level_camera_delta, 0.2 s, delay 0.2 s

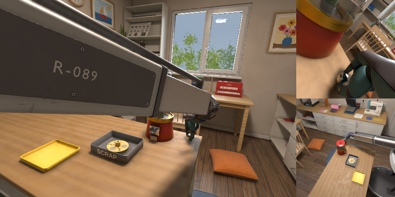R 222 360 701, 1 100 1, -12 0 99, 9, tips 15 25 122, 15 66 123, 7 32 74, -8 28 68, -17 30 59. Base. Camera 380, 1 24 97, 100 -4 0

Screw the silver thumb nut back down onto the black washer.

R500431500500500500491t501517495i502485497m500500497r500500496l500501499 B500500500
